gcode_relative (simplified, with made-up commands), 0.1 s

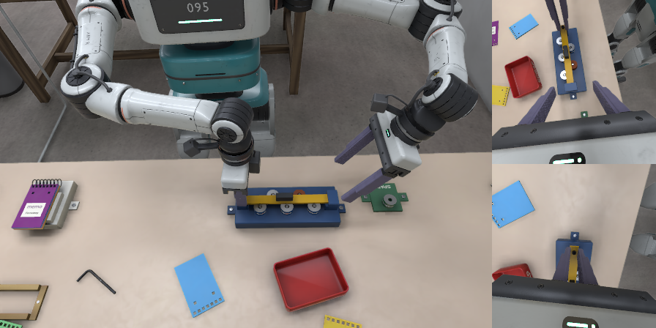R 466 75 70, 0 0 -100, -99 12 0, 17. L 461 307 125, -2 -47 -88, -100 4 0, 90. Base. Camera 851 111 730, -59 -3 -81, 2 100 -5

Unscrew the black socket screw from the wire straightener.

T1 G91 G1 X0.0 Y0.0 Z0.0 A0.0 B0.0 C-11.6 S16.8
